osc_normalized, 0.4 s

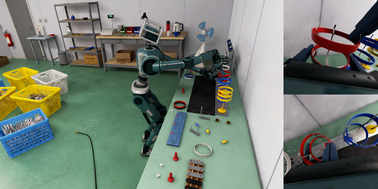R 687 -149 217, 44 -21 -87, -43 -90 0, 1. L 716 -110 154, 76 -64 -9, -65 -76 1, 106. Base. Camera 113 -1751 887, -9 88 -47, 100 7 -6

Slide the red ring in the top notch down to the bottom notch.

[0.000, 0.000, -0.027, 0.000, 0.000, 0.000, 0.99, 0.000, 0.000, -0.078, 0.000, 0.000, 0.000, -0.79, 0.000, 0.000, 0.000]
